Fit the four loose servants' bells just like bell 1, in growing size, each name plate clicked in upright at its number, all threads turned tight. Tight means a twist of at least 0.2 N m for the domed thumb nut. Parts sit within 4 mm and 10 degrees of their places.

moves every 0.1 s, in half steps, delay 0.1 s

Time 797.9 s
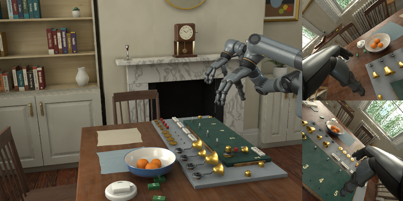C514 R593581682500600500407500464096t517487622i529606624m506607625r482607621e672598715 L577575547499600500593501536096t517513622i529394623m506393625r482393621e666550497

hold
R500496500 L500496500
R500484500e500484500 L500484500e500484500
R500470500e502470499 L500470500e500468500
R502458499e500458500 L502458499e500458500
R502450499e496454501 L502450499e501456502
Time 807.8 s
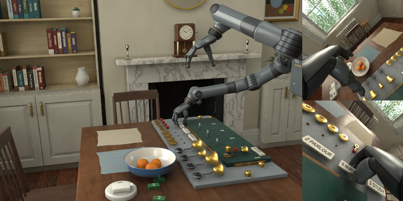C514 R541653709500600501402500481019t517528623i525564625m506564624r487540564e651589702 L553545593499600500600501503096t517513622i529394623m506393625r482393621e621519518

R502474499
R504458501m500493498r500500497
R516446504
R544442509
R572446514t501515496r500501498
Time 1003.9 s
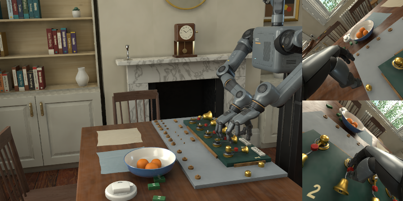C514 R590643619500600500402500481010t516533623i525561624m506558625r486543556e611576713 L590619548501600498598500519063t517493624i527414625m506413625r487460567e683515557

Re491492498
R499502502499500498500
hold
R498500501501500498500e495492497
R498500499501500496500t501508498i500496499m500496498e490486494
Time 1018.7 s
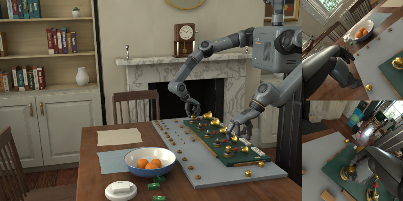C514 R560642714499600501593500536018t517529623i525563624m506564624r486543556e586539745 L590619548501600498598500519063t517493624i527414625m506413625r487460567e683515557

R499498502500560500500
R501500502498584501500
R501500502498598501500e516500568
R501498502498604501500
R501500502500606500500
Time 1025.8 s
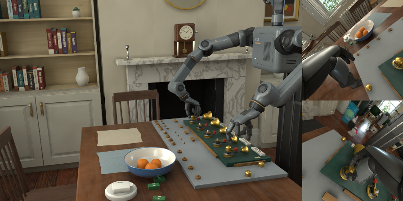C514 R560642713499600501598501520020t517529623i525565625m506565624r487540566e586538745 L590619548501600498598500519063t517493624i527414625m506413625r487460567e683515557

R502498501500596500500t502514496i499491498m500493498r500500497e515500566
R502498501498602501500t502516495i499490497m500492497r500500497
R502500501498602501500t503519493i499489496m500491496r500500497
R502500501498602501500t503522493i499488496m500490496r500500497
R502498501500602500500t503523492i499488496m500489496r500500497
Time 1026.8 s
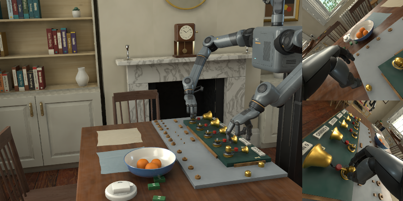C514 R561642713500600501489501401018t516529623i525564624m506564624r487541558e601535783 L590619548501600498598500519063t517493624i527414625m506413625r487460567e683515557

R503498497500604500500
R503498495500602500500
R501498496501602502500
R501498496501602502500
R501498496500602500500e485540473
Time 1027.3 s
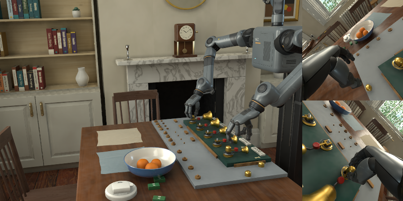C514 R561642713501600500411500454018t516529623i525564624m506563624r487542557e607535788 L590619549501600498598500519063t517493624i527414625m506413625r487460567e683515557

R501498496502604499500
R501498496502604501500
R499498496502602501500e478554446
R499498496502600499500
R499496496502590499500e484546446
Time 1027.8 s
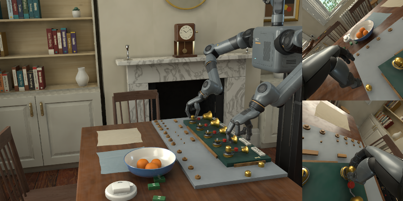C514 R561642712500600499412501548018t517529623i525564624m506563624r487542557e602548779 L590619548501600498598500519063t517493624i527414625m506413625r487460567e683515557

R499496496502572499500
R501498496502542499500
hold
hold
R501498498500496500500t503517494i499491497m500492496r500501499
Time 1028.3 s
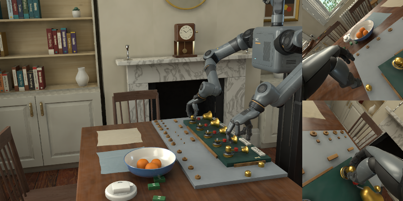C514 R560642713500600500442500581017t517529623i525564624m506563624r487542557e600557770 L590619548501600498598500519063t517493624i527414625m506413625r487460567e683515557

R501498498500490500500t501506499i500497499m500497499r500501500
R501494498500472500500t500499500i500501500m500501500r500499500
R501492498498452501500t499498500m500501500r500499501e501470527
R501494498498426501500t499498500i500501500m500502500e504454540
R501496498500406500500t500498500i500501500m500502500
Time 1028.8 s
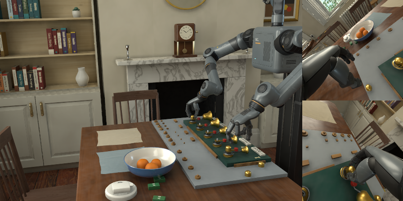C514 R561642712500600500422500562022t517528623i525566625m506566625r487542557e601553773 L590619548501600498598500519063t517493624i527414625m506413625r487460567e683515557

R502498499500398500500t500495500i500504500m500504500r500500501
R502498501498396501500t500496500m500504499r500499505e524446552
R503500503498396501500r500498506
R503500503498396501500m500501500r500499506e517448533
R502500506499396498500r500500505
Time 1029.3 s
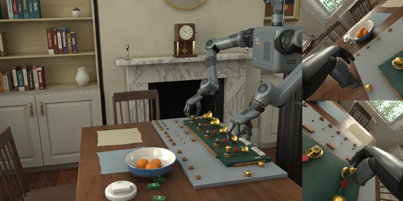C514 R561641712500600500405500470031t517523623i526570625m506571624r487540562e605539786 L590619548501600498598500519063t517493624i527414625m506413625r487460567e683515557

R499500504499396498500
R499500504498396499500
R497500505498396499500
R497500503500396500500
R497498503500398500500
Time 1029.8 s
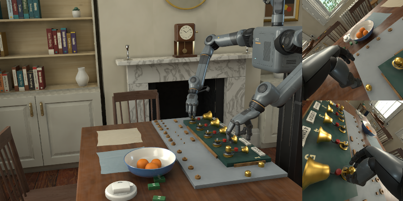C514 R562641713500600501473500404031t517523623i526570625m506571625r487540566e605532787 L590619549501600498598500519063t517493624i527414625m506413625r487460567e683515557

R496498501499398498500
R496500501501396498500
R494500500502396499500
R493498498500396500500
R495498497499396498500
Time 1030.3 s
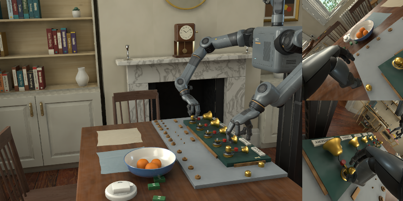C514 R561641714499600501566501425031t517523623i526570625m506571625r487540566e594535772 L590619548501600498598500519063t517493624i527414625m506413625r487460567e683515557

R495500497502398499500
R495502495502398499500
R497504495502398499500
R497504495500408500500
R497504495501426502500
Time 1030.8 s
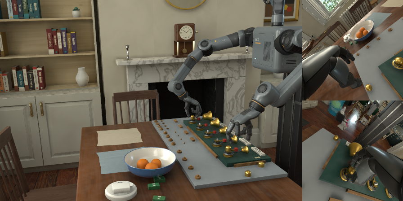C514 R561642714500600500599500512031t517523623i526570625m506571625r487540566e586538750 L590619548501600498598500520063t517493624i527414625m506413625r487460567e683515557

R498502494501458502500
hold
R500500500500498500500
hold
hold
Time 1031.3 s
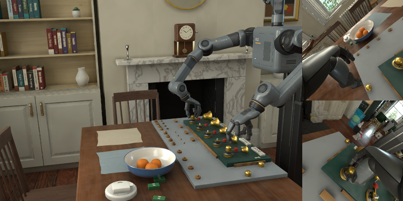C514 R560642714500600500593500538031t517523623i526570625m506571625r487540566e585537744 L590619548501600498598500519063t517493624i527414625m506413625r487460567e683515557

R499500498t500502501i500497500m500497500
R499502498500502500500t500504501i500495500m500495500
Rt500504500m500495500
R500500500500502500500t500506500i500495500m500495500
R500498500500506500500t500505500i500495500m500495500
R500500500500512500500t500502500i500499500m500499500
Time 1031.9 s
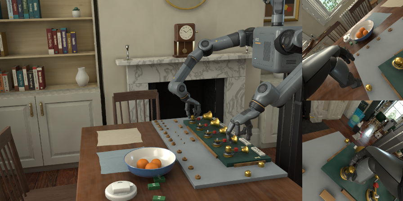C514 R560642713500600500593500537022t517527624i525566625m506566625r487540566e585538743 L590619548501600498598500519063t517493624i527414625m506413625r487460567e683515557

R501500502500532500500t501509497i500495498m500495497r500500499
R501500502500554500500t502519494i499491497m500491496r500500497e506504530
R501500502500578500500t503526490i499487495m500488494
R502500501500594500500r500500497
R502500501500600500500t504525491i499486496m500487495r500500497
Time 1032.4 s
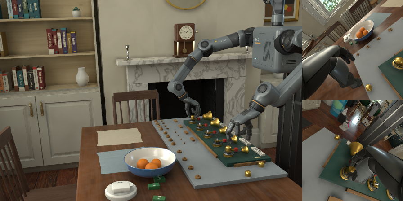C514 R560642713500600501600500497018t516530623i525564624m506564624r487541564e587539750 L590619548501600498598500519063t517493624i527414625m506413625r487460567e683515557

R504498501498602501500i499487496
R504498501499604502500r500500497e531482587
R504500501500604500500
R504500499498604501500m500488495r500501497
R504500499498602501500
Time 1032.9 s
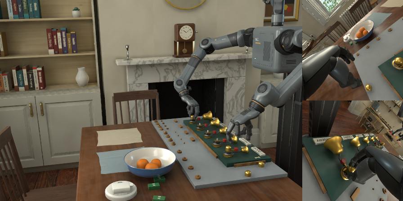C514 R561642713500600502554501416017t515530623i525563624m506564624r487541560e594537772 L590619548501600498598500519063t517493624i527414625m506413625r487460567e683515557

R504498499500602500500
R504500499501604502500t505525491r500501498
R503500497499604502500
R503498497499602502500
R503498497500602500500
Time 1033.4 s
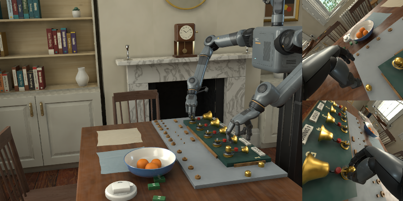C514 R561642713501600501460501409017t516530623i525563624m506564624r487542557e605534787 L590619548501600498598500519063t517493624i527414625m506413625r487460567e683515557

R501498496500602500500
R501498496501602502500
R501498496501604502500e485538475
R501498496502604499500
R499498496502602499500
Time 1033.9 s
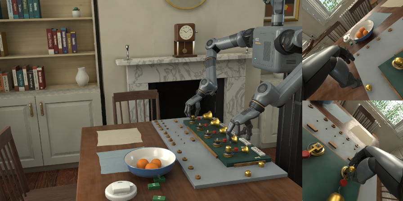C514 R561642713501600499402500483017t516530623i525564624m506563624r486542556e606540786 L590619549501600498598500519063t517493624i527414625m506413625r487460567e683515557

R499498496502602501500e478556446
R499498496502600501500
R499498496502590499500
R499498496502574499500e490538455
R499498498502542499500
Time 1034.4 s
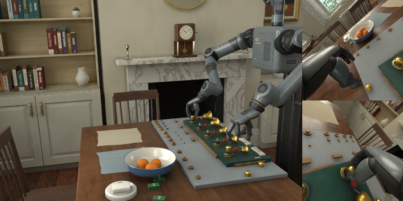C514 R560642713500600499428501569017t517530623i525564624m506563624r486542556e601554773 L590619548501600498598500519063t517493624i527414625m506413625r487460567e683515557

hold
R501498498
hold
Rt503519494i499490497m500491497
Rt501507498i500496499m500497499
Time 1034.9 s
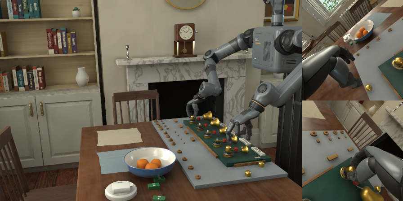C514 R560642713500600500442500581017t517530623i525564624m506563624r486542556e600557770 L590619549501600498598500519063t517493624i527414625m506413625r487460567e683515557

R499498498500494500500t500499500i500501500m500501500
R501496498500474500500i500501500
R501494498498452501500t500498500i500501500m500501500
R499494498498428501500t500498500i500501500m500502500e507456542
R502496499500406500500t500494500i500504499m500504499r500499502
